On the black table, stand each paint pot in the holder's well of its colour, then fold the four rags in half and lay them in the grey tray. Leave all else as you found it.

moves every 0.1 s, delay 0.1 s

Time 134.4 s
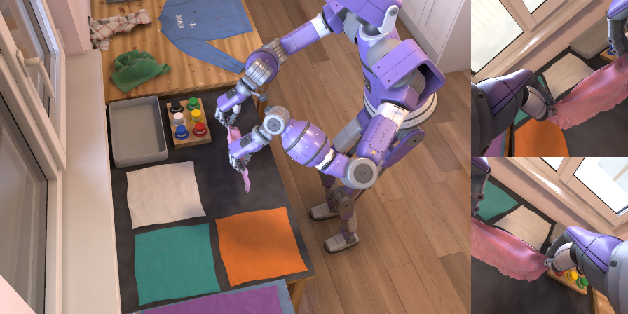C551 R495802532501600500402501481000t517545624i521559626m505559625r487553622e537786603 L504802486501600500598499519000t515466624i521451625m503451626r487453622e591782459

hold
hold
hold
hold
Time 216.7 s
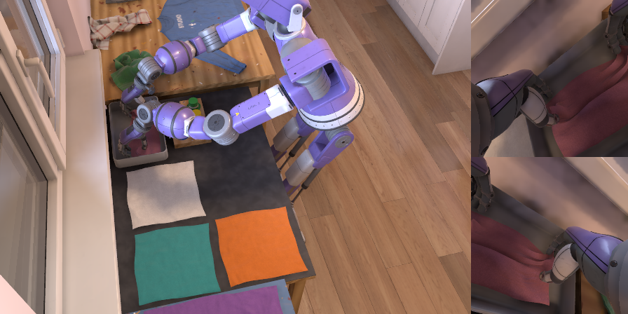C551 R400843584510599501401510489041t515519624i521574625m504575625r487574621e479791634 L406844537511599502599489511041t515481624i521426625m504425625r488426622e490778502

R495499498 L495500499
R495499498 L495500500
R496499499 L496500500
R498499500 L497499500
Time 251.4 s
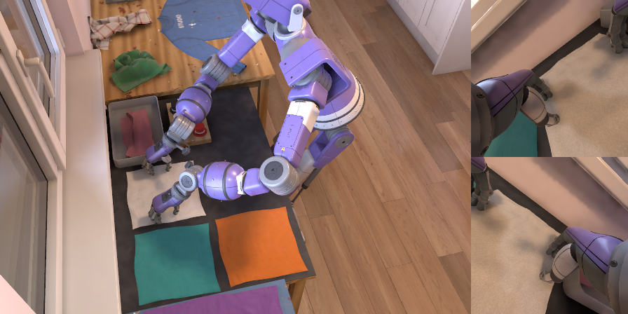C551 R430848514500600500402500478041t515519625i521575626m503575625r487576622e482795590 L440849467500600500598500522042t515482624i521425625m504425625r488425622e531773451

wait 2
Rt501506500i500494500m500495500r500495500 Lt500496500i500504500m500505500r500505500
hold
Rm500495500r500495500 L501506500i500505500r500505500
Rt500504499i500498499m500495500r500495500 Lt500497501i500505500m500499500r500505500
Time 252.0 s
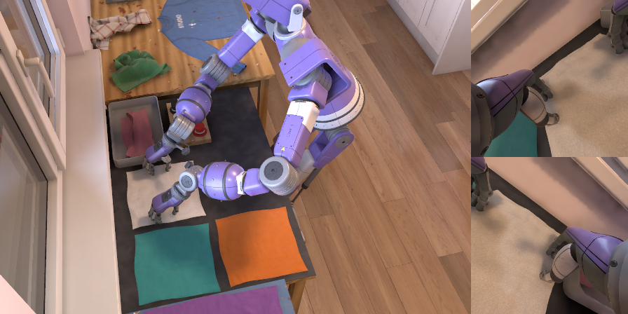C551 R430848514500600500402500478038t515519625i521573626m504571625r487571622e482795590 L440849467500600500598500522037t515479624i521427625m504427625r488429622e531773451

Rt500503499m500495500r500495500 Lt500497500i500505500m500499500r500505500
R501504500m500495500r500495500 Lt500496500i500506500r500506500
Rm500499500 Lt500495500i500502499r500506500
R501505501t502518496i500491498m500495498r500499500 Lr500506500
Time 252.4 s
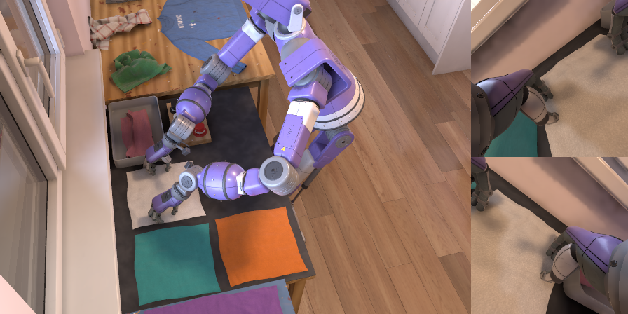C551 R430848514500600500402500478034t514521624i521571625m504568625r487565622e482795590 L440848467499600500598501522035t515477624i521428626m504427625r488436622e531773451

Rt504534489i500482495m500491496 L503506501t500495500r500506500
Rt505542481i500477492m500487495 Lt500495500i500499500r500506500
R500503500t504529485i499483494m500488496r500497500 Lt500495500m500500501r500506500
R500502499500500500500t502516492i499487496m500491499r500495500 L501505500t500494500r500506500
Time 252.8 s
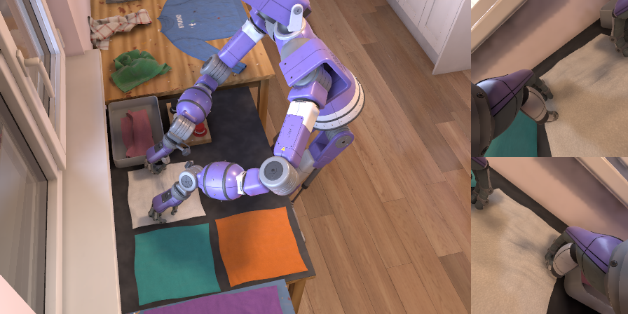C551 R430849514500600500402500478000t517551615i521557621m504558621r487565621e482795590 L440849468500600500598500522033t515475625i521429625m504425625r487443622e531773451

R500500500t498480510i500508504m500506505r500498500 L500500500500500500500t501483496i500508499m500505499r500488500
Rt499485509i501504503m500503504r500495500 L499501500t503467487i500519495m500511497r500487500
Rt499489507i501503503m500500503r500495500 Lt505460478i499526491m500516495r500490499
R499502500t500500502i500501502r500495500 Lt504472484i499519493m500512497r500499499
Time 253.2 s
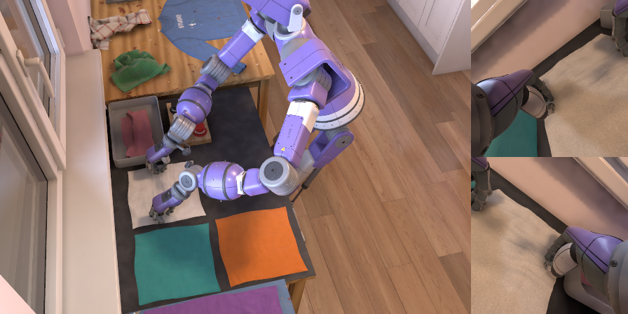C551 R430849514500600500402500478003t515540623i521559624m504557624r487560622e482795591 L440849468500600500598500522000t517451618i521441622m504433623r487435622e531773451

Rt500502501i500499501m500497501r500494500 Lt503483490i499516494m500507498r500503500
Rt500503500i500497500m500496500r500495500 Lt504484491i500517494m500504500r500504500
Rt500504500i500496500m500495500r500494500 Lt504483490i500519493m500504499r500504500
Rt500505500i500496500m500495500r500494500 Lt499517508i501495503m500496504
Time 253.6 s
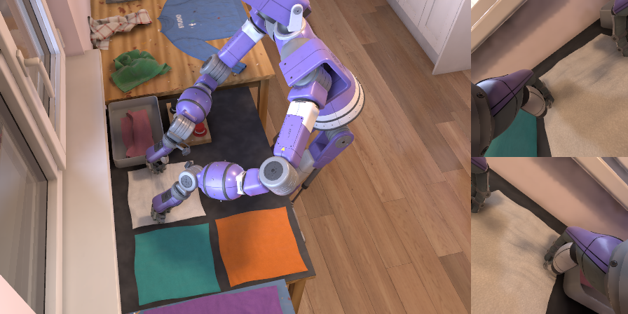C551 R430848514500600500402500478000t515540625i521556625m504553626r487552622e482795590 L440849468500600500598500522000t516445616i521441623m504442622r487438621e531773451

Rt500502500i500496500m500494500r500495500 Lt499514508i500498503m500499504r500505500
Rt500501499i500496500m500494499 Lt499512506i500500502m500500503
R500505501t500500499i500495500m500499499 Lt500503502i500504500m500504500r500505500
Ri500495499 Lt500499501i500506500m500506500r500505500
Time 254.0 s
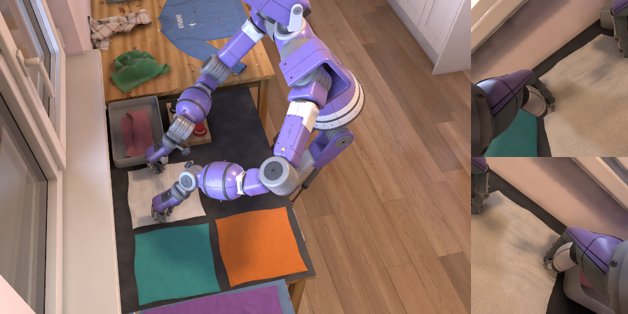C551 R430848514500600500402500478000t515540625i521552626m504549626r487547622e482795590 L440848468500600500598500522003t515459624i521441626m504442625r487443621e531773451

R502503501t501507498m500497499 L501500500i500506500r500505500
R501502501t503522491i499489495m501492497 L501498500t500497500i500507499m500505500r500505500
R501499501500500500500t505536480i498480489m501488494 L501497499t500496500i500508498m500506500r500505500
R501497501t507540474i497476486m502487492 L501494499500500501500t500496500i500507498m500506500r500505500
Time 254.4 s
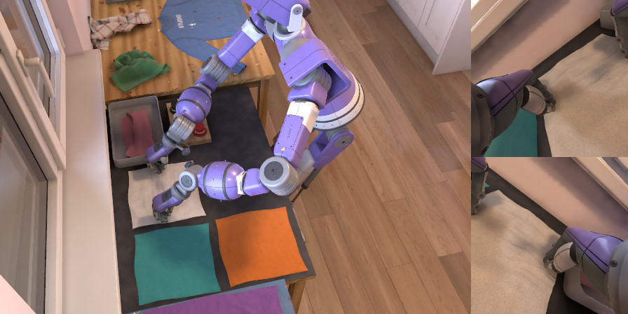C551 R430848514500600500402500478000t514544623i522551626m504549625r487547622e482795590 L440848468500600500598500522000t514458625i521447626m504447626r487449622e531773451

R501495500500500501500t507538475m500487492 L501494500t501495500m500505500
R500495500t506536476 L501494500500500501500t503481493i498511496m501506497
R500496500t507535478 L501496500500500501500t501498499i499501500m500499499r500497500
R500497501i497476487 L501497500
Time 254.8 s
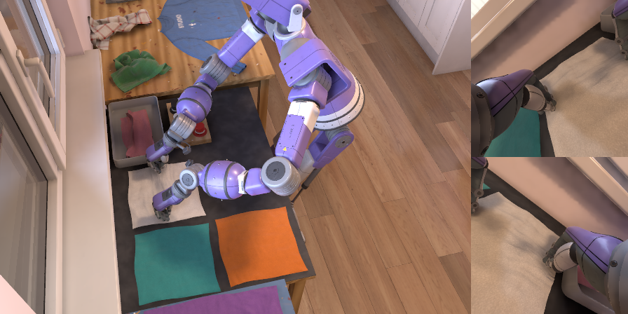C551 R430846514499600500402499478000t514548622i522551625m503548625r487547622e482795591 L441845467499600500598501522000t514456625i521448626m504451626r487452622e533772450

Rt505521490i498485493m501494496r500504500 Lt500501499i500501499
Rt504516492i498487494m501496497 Lt500499498i500502499
Rt503511494i500490496m501498498 Lt501498499
Rt503512493i502488495m500497498 Lt501496499
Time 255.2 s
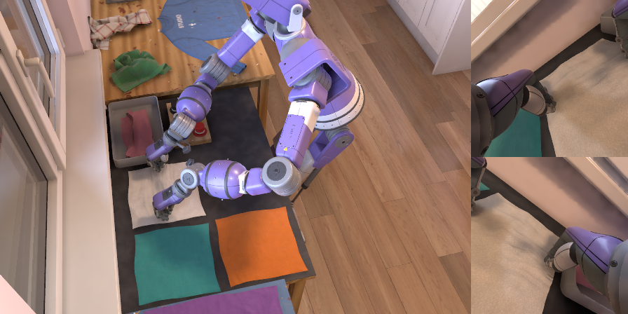C551 R430846515499600500402499478000t514548622i521553626m504549625r487551622e482795591 L441845467499600500598501522000t514460625i521451625m504450625r487449622e533772450

Li500499500
Rt501504497i499494498m500499499
Rt500496501i499500501m500501501 Lt501496499
hold
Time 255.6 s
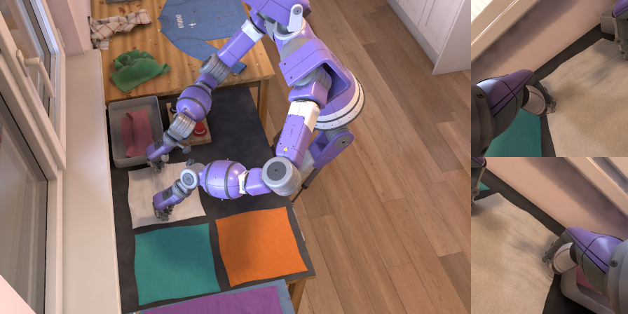C551 R430846515499600500402499478000t514546622i523552626m503549625r487551622e482795591 L441845467499600500598501522000t513460625i521451625m504450625r487449622e533772450

Rt499488503i501507502m499510504r500509502 Lt501506501i501489503m500491502r499490503
Rt499466504i502529503m499533505r499526505 Lt501530502i502466504m500471504r499473505
Rt500451501i502547499m499546502r499547501 Lt500549499i502449500m500453501r499453501
Rt501454497i500542496m501542497r501539499 Lt501544496i499459497m501456497r500455496
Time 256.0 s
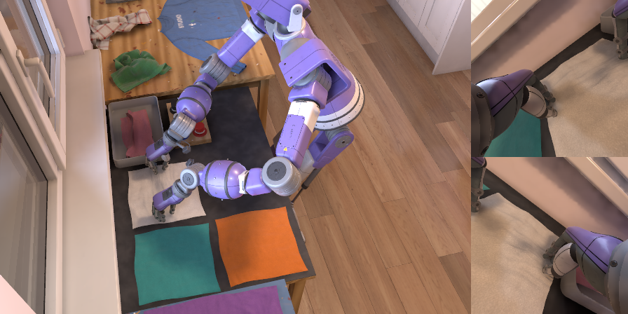C551 R430846515499600500402499478051t513514626i525580629m502580630r486578627e482795591 L441845467499600500598501522051t514487627i523421629m503421630r486421627e533772450

Rt501472496i497527494 Li499472495r502472495
Ri497511497m502512497r501513496 Li499488496
Lm500497499r501497499
Rt501500500r500505498 Lt500501500
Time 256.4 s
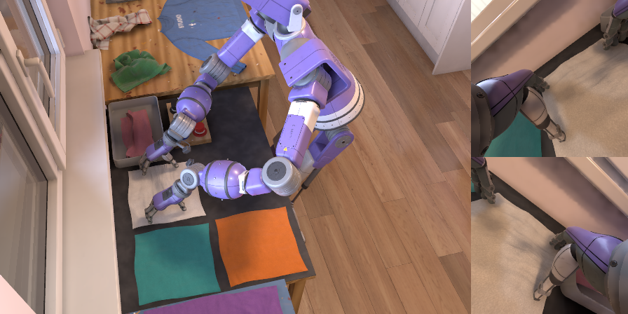C551 R430846515499600500402499478096t514486622i522607624m503605626r487604622e482795591 L441845467499600500598501522096t515512623i522396624m504394625r488394622e533772450

Ri499499500
Rt501501500
hold
Rt500501500
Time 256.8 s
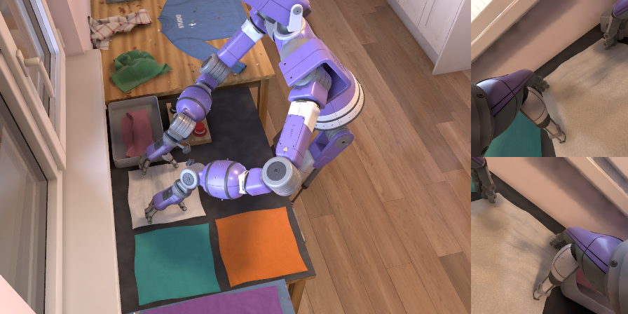C551 R430846515499600500402499478096t515488623i521606624m504607626r487607621e482795591 L441845467499600500598501522096t515513623i522395624m504394625r488393621e533772450

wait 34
R500501500 L500501500
R500502500 L500503500
R500504500 L500504500
R500504499 L500504500
R500504500 L500504500
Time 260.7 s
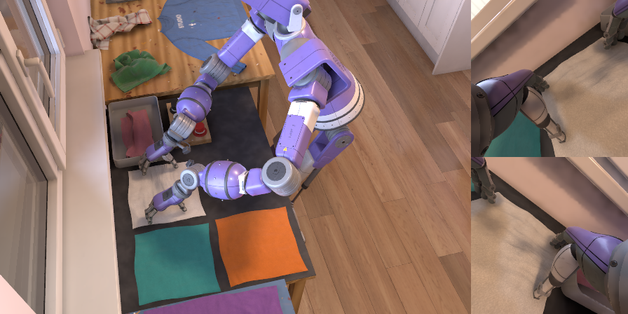C551 R430847515499600500402499478096t515488623i521606624m504607626r487607621e482795591 L441846467499600500598501522096t515513623i522395624m504394625r488393621e533772450

R500504500 L500504500
hold
L500501500
hold
